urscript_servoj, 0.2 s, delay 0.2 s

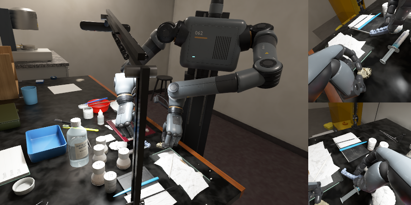R joints -7 44 -12 118 43 -59 46, 505 -255 75, -5 47 -88, 98 -16 -14, 0, tips 17 37 123, 24 56 124, 6 44 67, -13 42 59. L joints 67 9 -89 84 -152 79 -54, 431 -159 7, 5 -26 -97, -94 -34 4, 2, tips 17 -33 107, 25 -60 109, 6 -44 75, -13 -40 66. Torso joints 656. Camera 1078 -119 454, -92 -13 -37, -17 98 7
servoj([-0.1145, 0.7699, -0.2067, 2.0674, 0.7446, -1.0290, 0.7963]) # right
rq_move(255) # right
set_thumb([0.017, 0.037, 0.123]) # right
set_index([0.024, 0.056, 0.124]) # right
set_middle([0.006, 0.044, 0.067]) # right
set_ring([-0.013, 0.042, 0.059]) # right
servoj([1.1612, 0.1577, -1.5532, 1.4671, -2.6553, 1.3751, -0.9438]) # left
rq_move(248) # left
set_thumb([0.017, -0.033, 0.107]) # left
set_index([0.025, -0.060, 0.109]) # left
set_middle([0.006, -0.044, 0.075]) # left
set_ring([-0.013, -0.040, 0.066]) # left
set_torso([0.656])

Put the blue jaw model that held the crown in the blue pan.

servoj([-0.2151, 0.7832, -0.0668, 2.1207, 0.7109, -1.0570, 0.9079]) # right
set_thumb([0.018, 0.041, 0.122]) # right
set_index([0.024, 0.052, 0.123]) # right
set_middle([0.006, 0.044, 0.066]) # right
set_ring([-0.014, 0.042, 0.058]) # right
servoj([1.1859, 0.1805, -1.5373, 1.5118, -2.6316, 1.3996, -0.9494]) # left
rq_move(246) # left
set_thumb([0.017, -0.033, 0.108]) # left
